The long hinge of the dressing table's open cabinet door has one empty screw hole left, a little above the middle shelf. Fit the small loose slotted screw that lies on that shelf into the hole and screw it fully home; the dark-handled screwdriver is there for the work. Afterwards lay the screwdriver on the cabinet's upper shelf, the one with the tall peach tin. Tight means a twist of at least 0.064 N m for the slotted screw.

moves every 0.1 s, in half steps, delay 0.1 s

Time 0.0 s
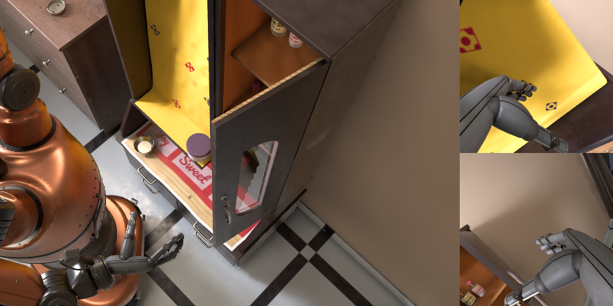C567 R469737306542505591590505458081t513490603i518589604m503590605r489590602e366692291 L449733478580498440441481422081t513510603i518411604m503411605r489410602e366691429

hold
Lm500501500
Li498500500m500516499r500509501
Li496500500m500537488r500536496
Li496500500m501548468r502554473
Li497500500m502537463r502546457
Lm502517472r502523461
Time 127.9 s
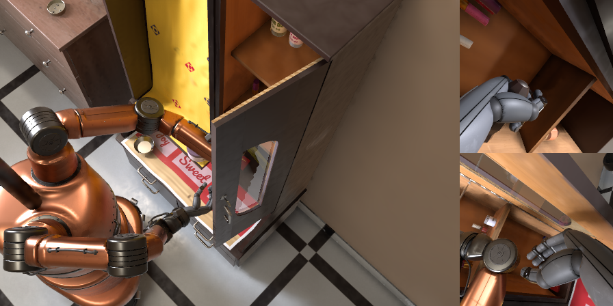C567 R491878375528493596586546478013t512527604i518552605m503552605r489553603e444804307 L519827418502400504434496425000t527445587i519467558m504470557r494476560e440865433

L520508518435500565500
L517514518434500564500
L517520516432500563500
L516524513434502564500
L512526511434502564500
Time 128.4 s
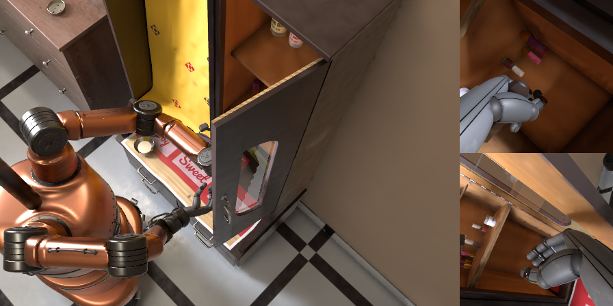C567 R491878375528493596586546478013t512527604i518552605m503552605r489553603e444804307 L526831426553437557460422451000t527445587i519467558m504470557r494476560e441866431

L507528508434500564500
L504530502434500564500
L499530497436500561500e528416474
L496528495438500560500e517400493
L490526493439498554500e509394505
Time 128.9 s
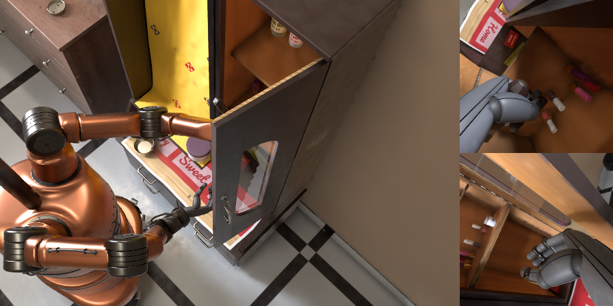C567 R491878375528493596586546478013t512527604i518552605m503552605r489553603e444803307 L529843428568524570521403513000t527445587i519467558m504470557r494476560e449845421

Re500502500 L484526487441494546500e504406497
L479526480447490535500e502434492
L477528474453486525500e501466494
L477526472456484519500e499482502
L478524470457484516500e501492507
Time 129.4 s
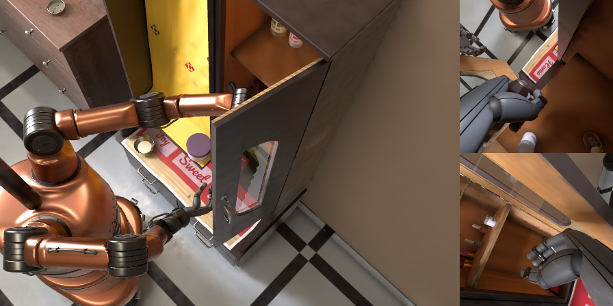C567 R491878375528493596586546478013t512527604i518552605m503552605r489553603e444804307 L524852423548571552547430553000t527445587i519467558m504470557r494476560e449831421

L485516478471488512500e500496504
hold
L497500496497500501500
hold
hold
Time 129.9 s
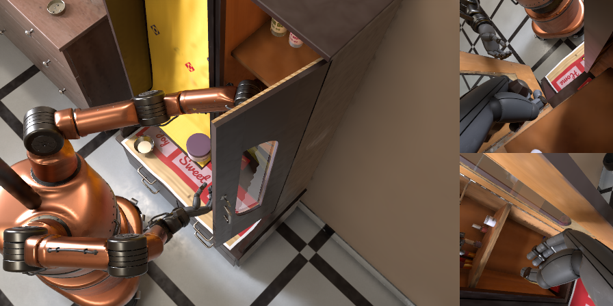C567 R491878375528493596586546478013t512527604i518552605m503552605r489553603e444804307 L521856418537584539547447570000t527445587i519467558m504470557r494476560e449830422

L501500503
L502502501
L502502501
Le501492503
L500500500
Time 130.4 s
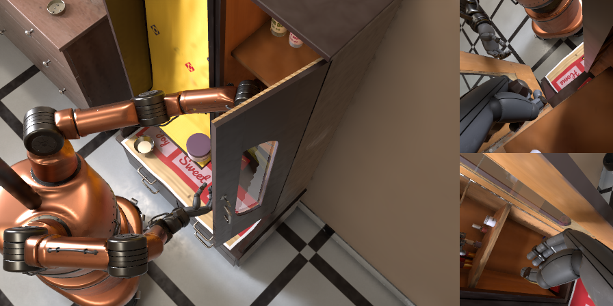C567 R491878375528493596586546478013t512527604i518552605m503552605r489553603e444804307 L521856418537584539547447570000t527445587i519467558m504470557r494476560e449830421

L500498500
Le498492504
L499496497
hold
hold
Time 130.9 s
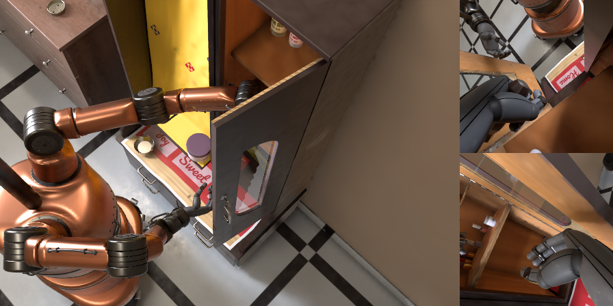C567 R491878375528493596586546478013t512527604i518552605m503552605r489553603e444804307 L521856418537584539547447570000t527445587i519467558m504470557r494476560e449828422

L499500502e499494506
Le499494506
L501500503
L500500500
L499498497
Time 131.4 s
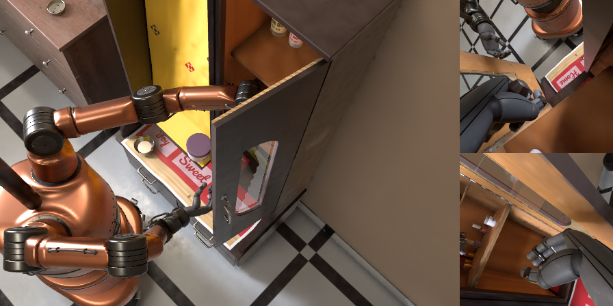C567 R491878375528493596586546478013t512527604i518552605m503552605r489553603e444804307 L521857418537584539548447570000t527445587i519467558m504470557r494476560e449828423

L496496498
hold
hold
L500500500
L502500501
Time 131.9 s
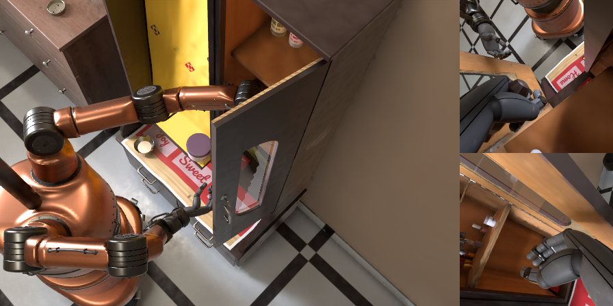C567 R491878375528493596586546478013t512527604i518552605m503552605r489553603e444804307 L521856418537584539548447570000t527445587i519467558m504470557r494476560e449828423

L502500501
hold
L498498499
L497496496
hold
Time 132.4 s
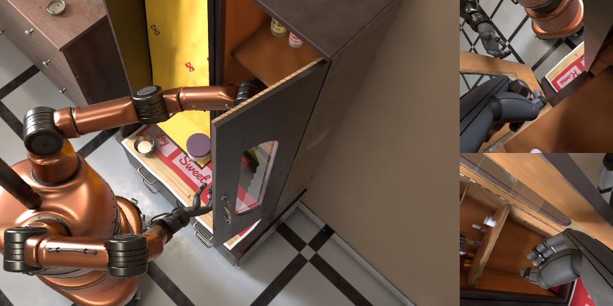C567 R491878375528493596586546478013t512527604i518552605m503552605r489553603e444804307 L521856418537584539548447570000t527445587i519467558m504470557r494476560e449827423

hold
L500500500
hold
L501500498
hold
L501498498
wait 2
L500498500
L499500502
hold
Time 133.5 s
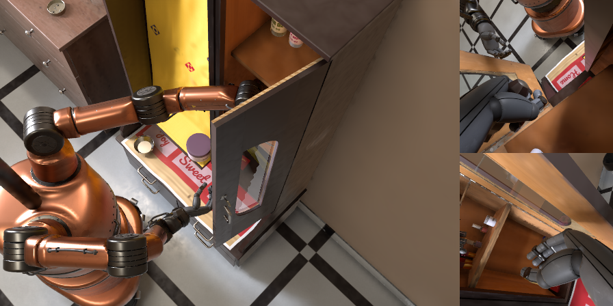C567 R491878375528493596586546478013t512527604i518552605m503552605r489553603e444804307 L522856418538584538548447570000t527445587i519467558m504470557r494476560e449827422

L499500502
hold
L499500502
hold
L502500501
hold
